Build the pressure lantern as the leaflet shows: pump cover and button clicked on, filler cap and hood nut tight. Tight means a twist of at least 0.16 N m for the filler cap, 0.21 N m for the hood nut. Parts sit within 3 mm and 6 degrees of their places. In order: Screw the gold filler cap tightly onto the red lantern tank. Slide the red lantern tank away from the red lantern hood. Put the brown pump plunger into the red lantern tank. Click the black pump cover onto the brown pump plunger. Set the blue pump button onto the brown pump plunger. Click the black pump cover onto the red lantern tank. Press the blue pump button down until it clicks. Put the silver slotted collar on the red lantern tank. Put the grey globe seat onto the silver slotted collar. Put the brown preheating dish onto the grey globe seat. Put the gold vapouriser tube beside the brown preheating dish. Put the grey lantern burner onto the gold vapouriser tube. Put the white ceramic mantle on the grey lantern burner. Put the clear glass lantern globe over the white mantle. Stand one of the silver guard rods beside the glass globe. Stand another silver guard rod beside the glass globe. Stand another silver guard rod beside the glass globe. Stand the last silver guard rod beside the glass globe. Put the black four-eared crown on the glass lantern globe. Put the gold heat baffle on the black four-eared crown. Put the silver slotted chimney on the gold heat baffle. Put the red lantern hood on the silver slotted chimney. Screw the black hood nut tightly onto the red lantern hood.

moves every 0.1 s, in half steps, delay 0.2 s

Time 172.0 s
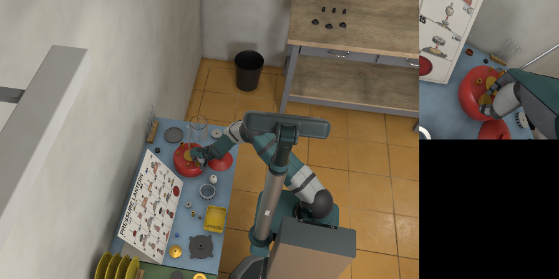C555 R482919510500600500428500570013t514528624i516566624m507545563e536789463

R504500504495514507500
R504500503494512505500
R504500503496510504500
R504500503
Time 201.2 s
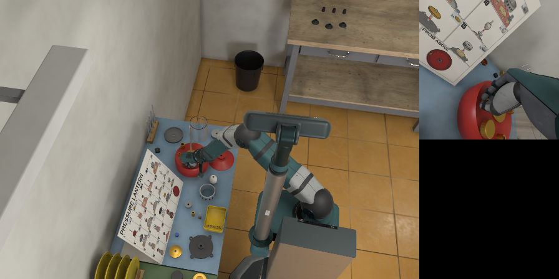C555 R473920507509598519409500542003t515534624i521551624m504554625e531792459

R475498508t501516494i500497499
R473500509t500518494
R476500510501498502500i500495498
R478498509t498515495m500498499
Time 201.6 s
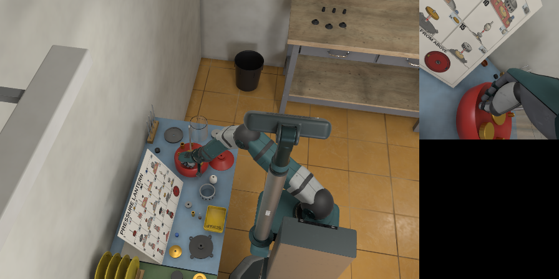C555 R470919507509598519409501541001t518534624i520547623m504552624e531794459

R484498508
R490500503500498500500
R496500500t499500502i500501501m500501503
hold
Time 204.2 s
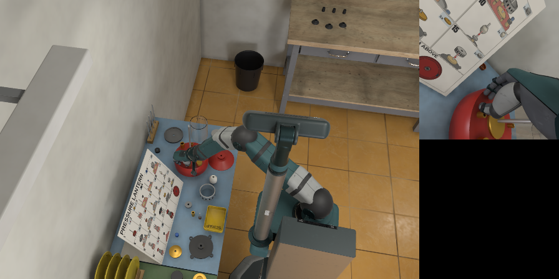C555 R465919509508598519408500539020t516530623i521565625m504565625e529796459

R506500499t497488502
R506494499t497488502
R506486499
R508476498
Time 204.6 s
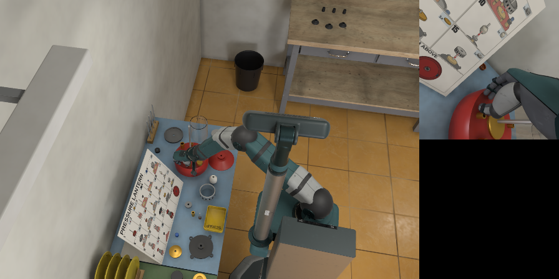C555 R464919509508598519408500539022t515528624i521565625m504565625e529796459

R512472496
R522478491t498493500
R530488488500502500500t500502499
R528494489t502508499
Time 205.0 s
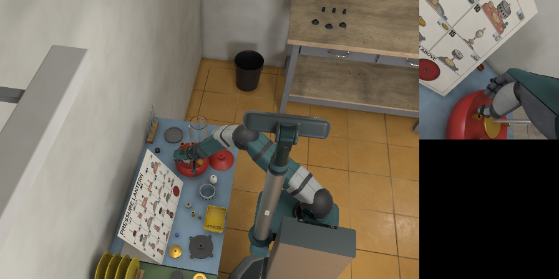C555 R466915509508598519408500540029t514521626i521566625m504565625e531792458

R521498492t502509499
R511498495
hold
hold
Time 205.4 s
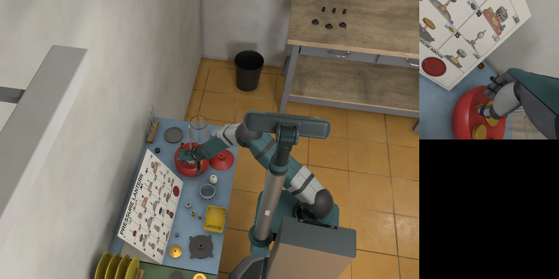C555 R471913507508598519409500540025t514525625i521566625m504565625e532788457

hold
R508500498t500494500i500506500m500506500
R518500496500502500500t500482500i500518500m500518500
R525500492t500473500i500527500m500522501
R526500489500502500500m500520500
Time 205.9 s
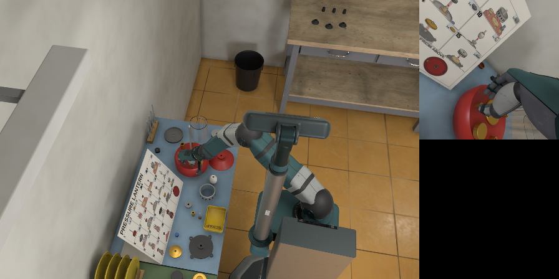C555 R472913506508598519409500540024t515527625i521567625m504566625e533788457

R528502489m500513500
R528502489500502500500
R530502489
R529500490500502500500
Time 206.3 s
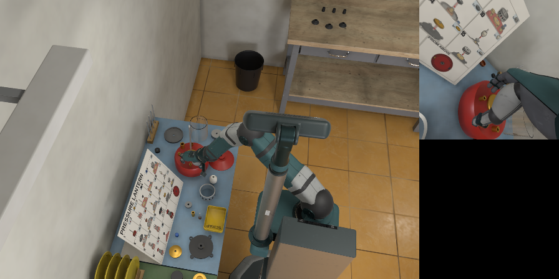C555 R477914504508598519409500542075t515502625i521593625m504590626e534785457

R529502490
R526504489499502498500
R519510493
R512514496
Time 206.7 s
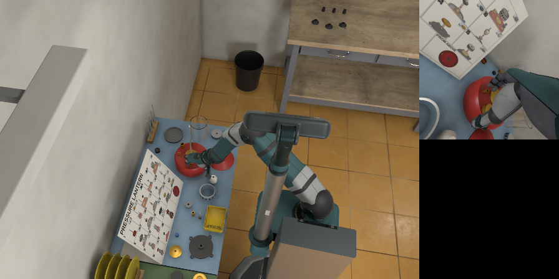C555 R482914502509598519410500543078t515500625i521593625m504593626e536783457

R504518498
R502520499
R500518500
R500516500
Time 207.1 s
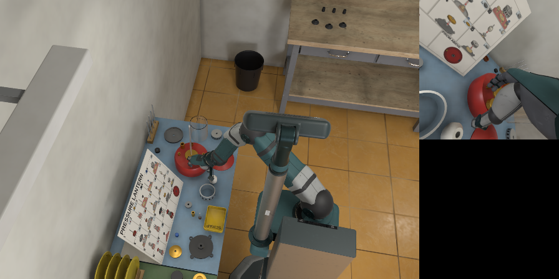C555 R485917501509598519410500543078t515500625i521593625m504593626e536784458

R498510501
Rm501505500
Rm501506500
hold
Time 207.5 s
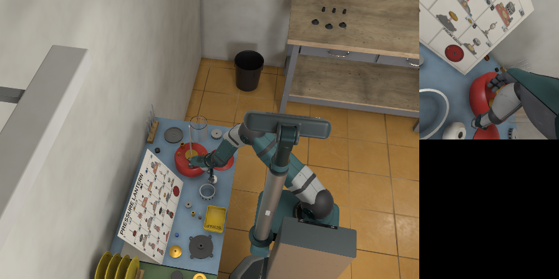C555 R485919501509598519410500543077t515500625i521593625m503589625e535786459

R496504497m502507500
Rm502508500
Rm502508500
Rm502509500
Rm503509500
hold
R495504498m503510500
hold
R495502498m503510500
R496500497499500498500m503510500
R496500497m503510500
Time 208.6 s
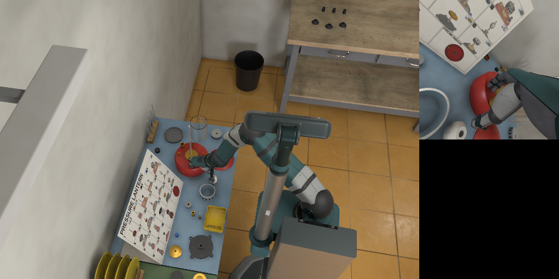C555 R486919501509598519410499544078t515500625i521593625m504591625e535786459

R495498498m502510499
R492498497
R488498499
R482500500
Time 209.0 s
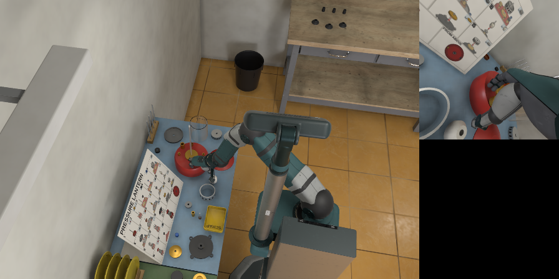C555 R486919501509598519410500544079t515500625i521593625m505594626e535786459

R477500503500496500500
R474502502
R474502502
R474502502499496498500i498504500m503508500
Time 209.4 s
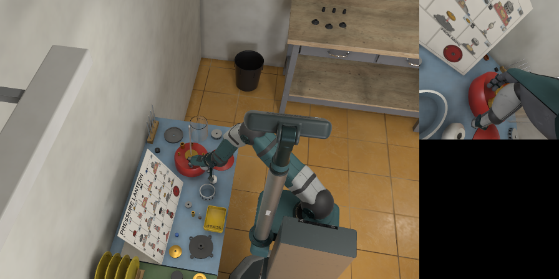C555 R485918502509598519410500544078t515500625i522591626m504594625e535786459

R473502504i498505499
R475502503
R479502503i497507499m504510500
Ri497508499
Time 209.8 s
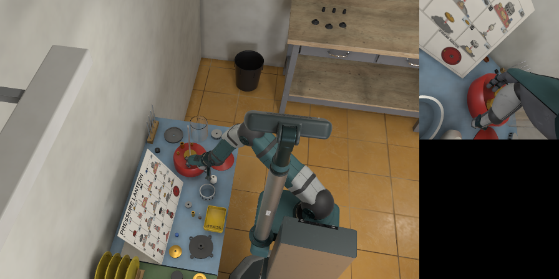C555 R482918502509598519410500543076t515500625i523589626m503592625e534787458

Ri496508499m505511500
Ri496508499
Ri496508498
Ri495507498m506507499
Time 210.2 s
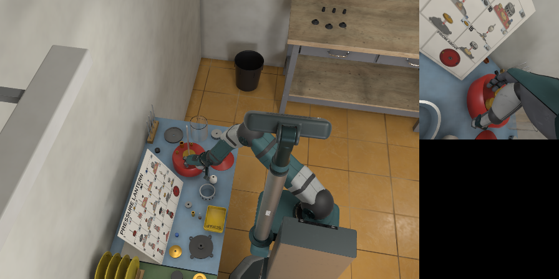C555 R480918503509598519410500543078t515500625i523591626m503594625e533788458

hold
Rm506504499
Ri494504499m506503500
Rm506502500
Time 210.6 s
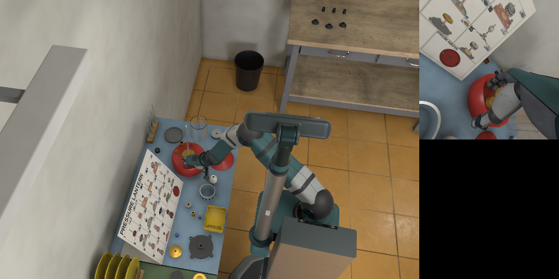C555 R480918503509598519409500542081t515500625i523595625m503598625e533788458

Ri494503499m507501500
Rm507500500
Ri493503499m507500500
Rm507499500
R496502502i493503499
Ri493503499m507499500
R495502503i493503499
R491502504502498499500
R485502505i492503499
R477502507
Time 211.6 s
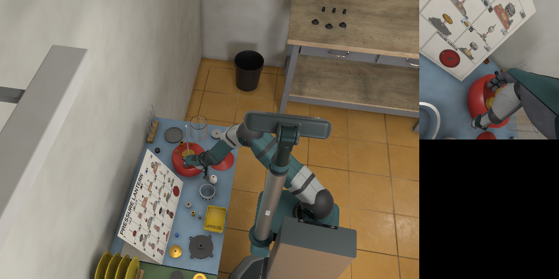C555 R479918503508598519409500542078t515500625i522593625m504593625e533788458

R470502511499498498500i492506499m507505500
R466504512499496498500i492508499
R466504512i492509499m507510501
R466504512i492510498m507511501
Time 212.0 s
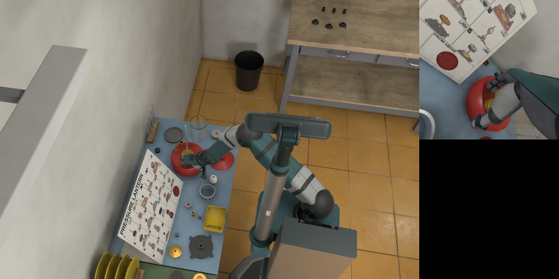C555 R476918503508598519409500541073t515500625i521589626m504587625e532789458

R467504514500498500500i492511497m507512500
R467504514i492511497m507513500
R470504515500498500500i492511497m507513500
R470504515i492510497m506513500
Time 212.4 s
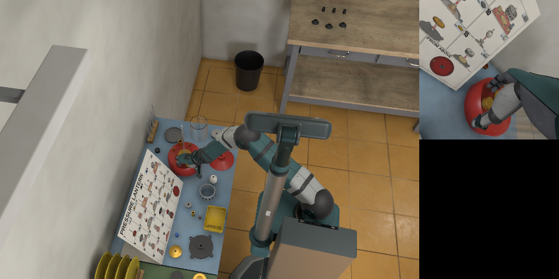C555 R470918504508598519408500540075t515500625i521591626m505589625e531791457

R474504515499498498500
R481504512499498498500m505509499
Ri495506498
R499500507m504507500
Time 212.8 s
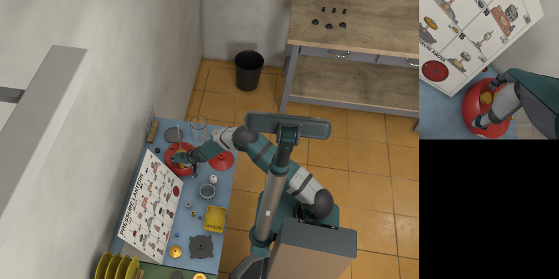C555 R465918506508598519408500538080t515500625i518595625m507595625e529794457

R503492505i496505498
R504482504m503506500
R506470504i500499500m500499500
R508464498500500500500i501496501m498495500
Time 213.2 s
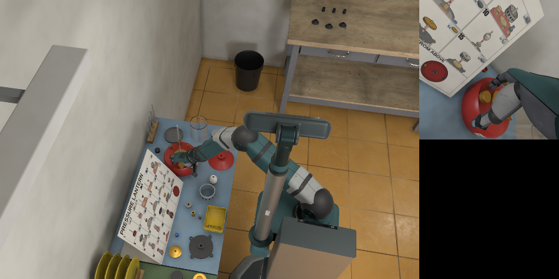C555 R465917506508598519408500538083t515500625i518597625m508598626e529794457

R506468499i502495501
R504478500m498496500
Ri502499501m498498500
R502496499
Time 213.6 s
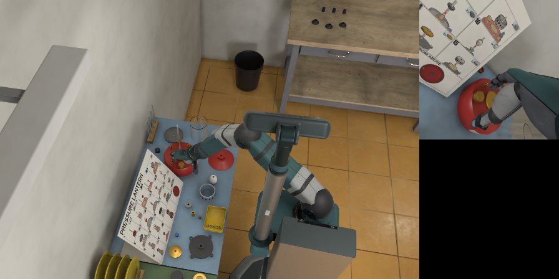C555 R466911506508598520408500538080t515500625i520594625m506595626e531789456

Ri501499500
hold
hold
hold
hold
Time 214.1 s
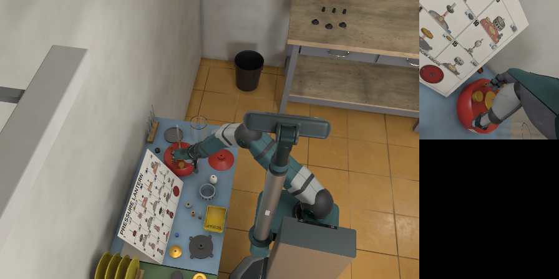C555 R466910506508598519408500538078t515500625i521593625m504594626e532787456

hold
Ri500501500
Rt500499500i499503500m500493499
Rt500495500i497507500m500475490
Rt500491499i495510499m501456470
Rt500490498i495509498m502460456
Rt501493499m502476464
hold
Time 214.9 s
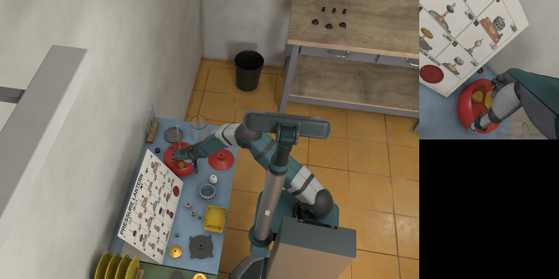C555 R466910506508598519408500538071t515494624i517602625m504558607e532787456

Ri500501500m500498493
Rm500500495
Rm500500496
hold
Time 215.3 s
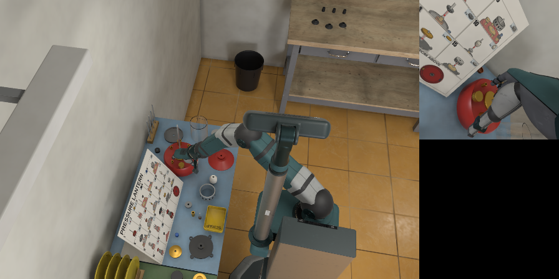C555 R466910506508598519408500538072t515488623i515606623m506543578e532787456

R500498500t500506501i500488502
R505488497498504501500t500511501i500483502
R514472493494508501500t500513501i500485501
R527448487490514503500t500512500i500489500
R537426480484522503500t500512500i500489500
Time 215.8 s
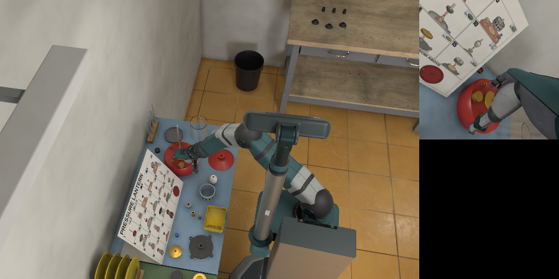C555 R466909506508598519408500539061t516494624i515595626m506543575e532787455

R543408474480528505500t500512500i500489500
R548400472478530504500t500512500i500489500
R552398470479530503500t500511500i500488500
R552396470479530502500t500510500i500488500
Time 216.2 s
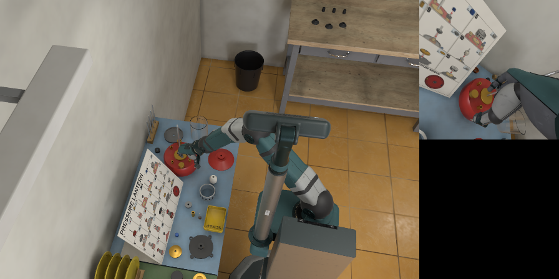C555 R473896502507599508414502551038t516509624i515580626m506543575e539774451

R551396468479530502500t500509500i500488500
R551396468479532503500t500510500i500494500
R551398468479532503500t500510500i500495500
R548402472479532502500t500502499i500495499m500500499
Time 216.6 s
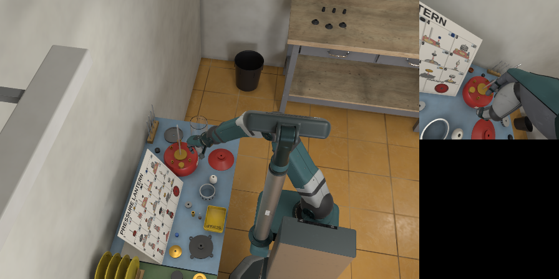C555 R483875495504600493427508567019t515521625i516567626m506543575e552757442

R545408473480532501500t500507498i501490497m500500497
R539420476483528502500t500502499i500497499m500500499
R529442481488520499500t500508498i501494498m500500499
R517464489493510499500t501511497i502492497m500500497
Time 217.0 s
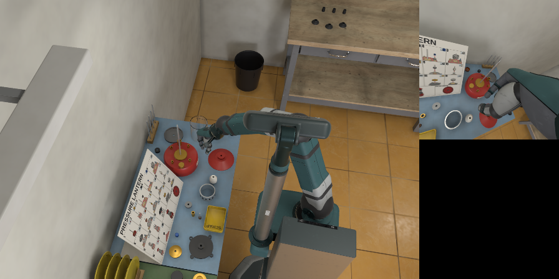C555 R492855488498598479443516581007t516529624i516559625m506543573e566746431

R507484496t501512497i502490496
Rt500496502i499506502m500500502
Rt500498501i499503501m500500502
Rt499493502i498510503m500500502
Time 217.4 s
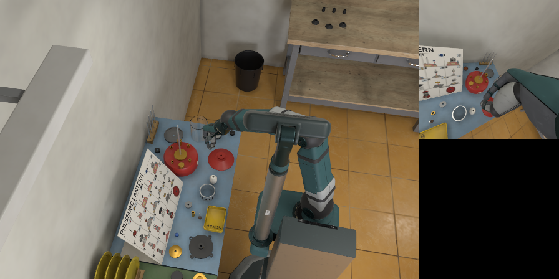C555 R497846485495596474451520585000t516539621i518551622m506543570e572743426

Rm500500502
B505500501
B512500502
B521500502
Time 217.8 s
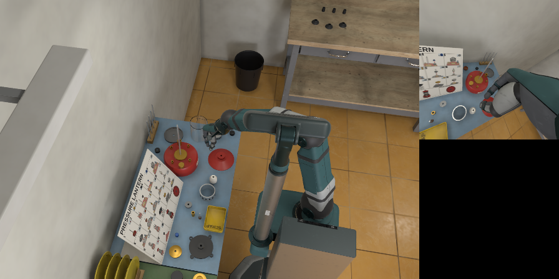C555 R497846485495596474451521585003t516533623i516559625m506543573e572743426

B529500503
B537500504
B544500505
B550500505
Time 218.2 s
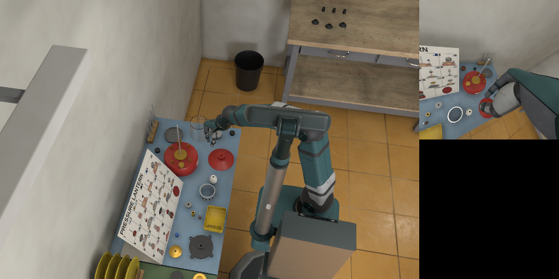C555 R498846492496596474450521584006t515532624i516561625m506543575e574743433

B556500505
B563500506
B567501507
B571501507
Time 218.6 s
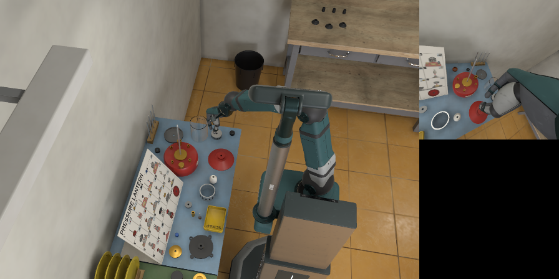C555 R501846510496596474449521584006t515532624i516561625m506543575e577743453

B573501506
B575500505
B576500507
B576501507
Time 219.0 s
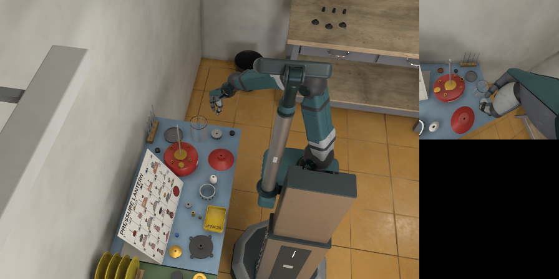C555 R504846536496596474448521583006t515532624i516561625m506543575e582743480

B575501508
B573500506
B570500505
B566500507
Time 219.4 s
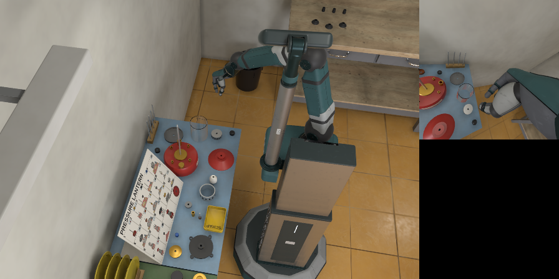C555 R508846565497596474446521582006t515532624i516561625m506543575e586743510

B561501507
B555500506
B549500504
R502498499 B543500503
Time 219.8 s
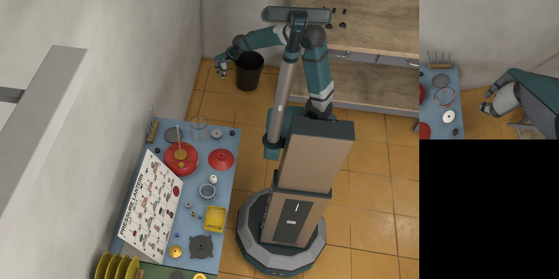C555 R510846590497596473445521581006t515532624i516561625m506543575e590743537

B535500504
B527500502
B518500501
B510500501
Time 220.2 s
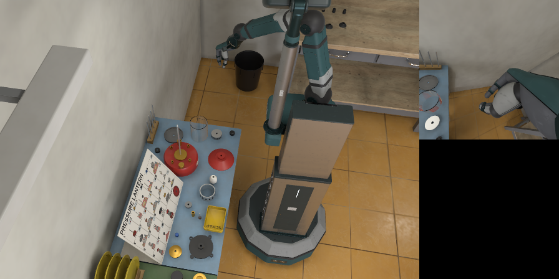C555 R512846607498596473444521580006t515532624i516561625m506543575e592743554

B503500503
B500500511
B500500522
R500500500 B500500535
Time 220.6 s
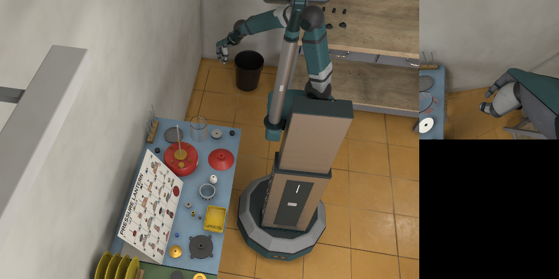C555 R512846612498596473443521580006t515532624i516561625m506543575e593743559

R498500501 B500500547
R499500498 B500500558
B500500566
B500500572
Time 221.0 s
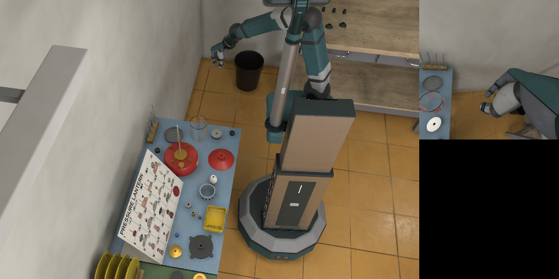C555 R505846602500596473436521574006t515532624i516561625m506543575e590743558

R500500500 B500500578
R499500498 B500500582
B500500584
B500500583
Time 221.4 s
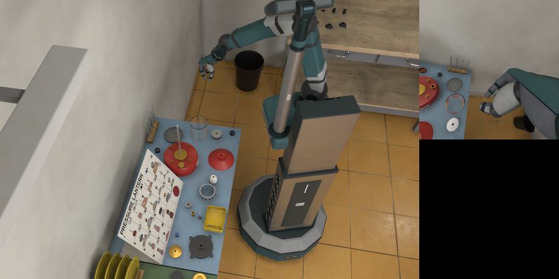C555 R493846579505596474423521560006t515532624i516561625m506543575e585743553

B500500579
B500500576
B500500569
B500500561
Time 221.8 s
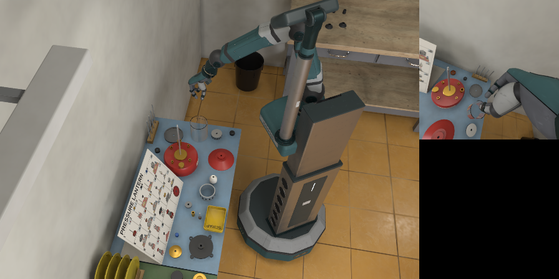C555 R484846550511596476411521541006t515532624i516561625m506543575e580743545

B500500551
B500500541
R501500502 B500500529
B500500517
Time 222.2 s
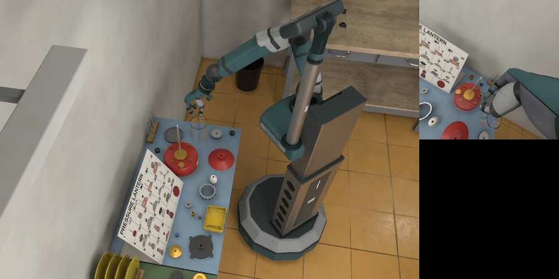C555 R482846526516596478405521524006t515532624i516561625m506543575e577743539

R500498504
hold
R500500500
hold
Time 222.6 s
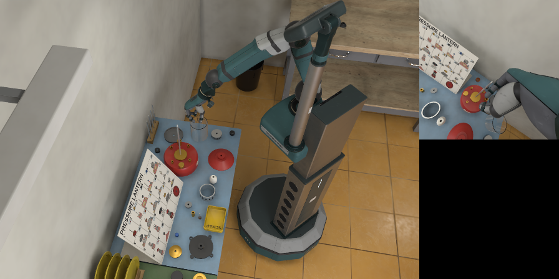C555 R483846519517596479404521518006t515532624i516561625m506543575e577743537

hold
hold
hold
hold
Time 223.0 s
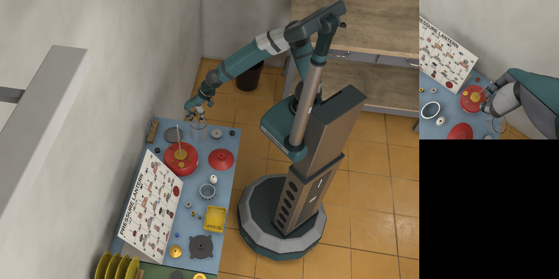C555 R483846519517596479404521519006t515532624i516561625m506543575e577743537

hold
R501508493
R501518484498498501500
R503536465498494501500
R504550449498492501500
R504566436497490499500
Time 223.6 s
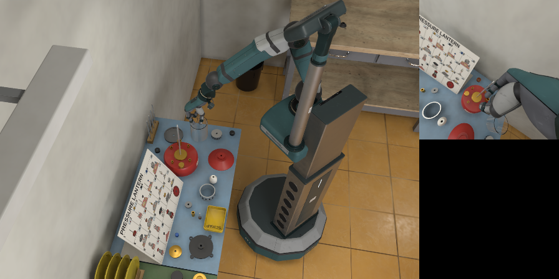C555 R483849517516596479404520518006t515532624i516561625m506543575e576744537

R503574425497488499500
R503580420497486499500
R503580420497486499500
R503580420497488499500
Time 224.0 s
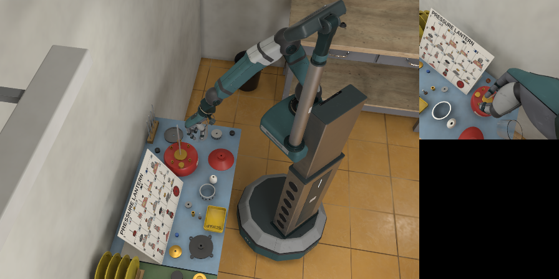C555 R483863504519596479403521510006t515532624i516561625m506543575e568747532

R502578419496490502500
R502578419495490503500
R503580420494492505500
R501580421493492508500
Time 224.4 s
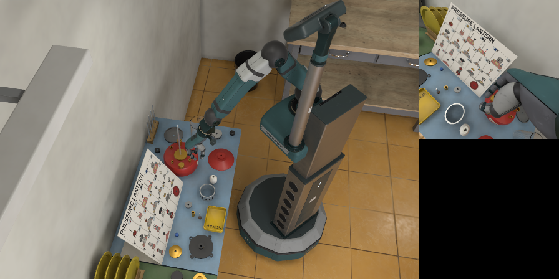C555 R484879488521596480402522501006t515532624i516561625m506543575e556755524

R500580422492492511500
R500580422489492514500
R502580423487490515500
R507580423487490515500
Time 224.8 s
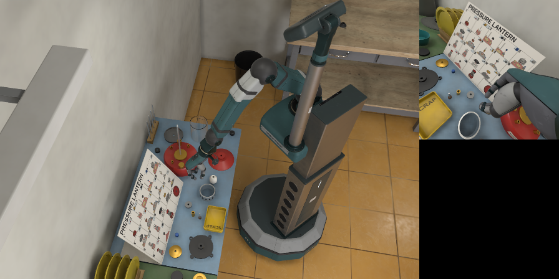C555 R484895473518596476402517494006t515532624i516561625m506543575e547766513

R507578423489488514500
R507574432489490514500
R506564444490492512500
R506548462491496509500
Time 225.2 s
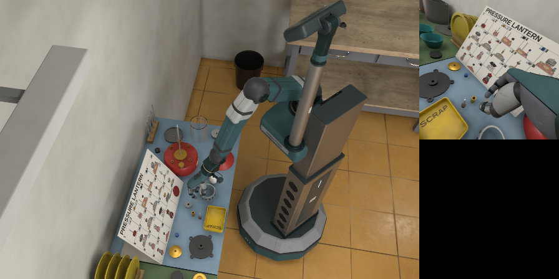C555 R484912457511595471401507486006t515532624i516561625m506543575e541780503

R503530479495498507500
R502514490
hold
hold
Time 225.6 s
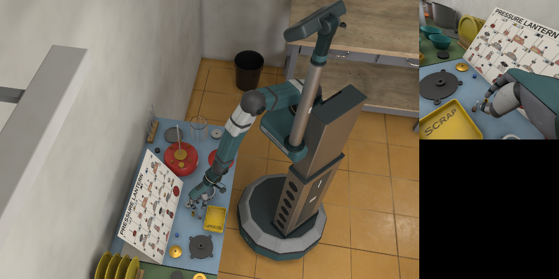C555 R485920450506594467402500483006t515532624i516561625m506543575e539791496

hold
R501500502500500500500
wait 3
R501506493
R502516486500498500500
R502528486
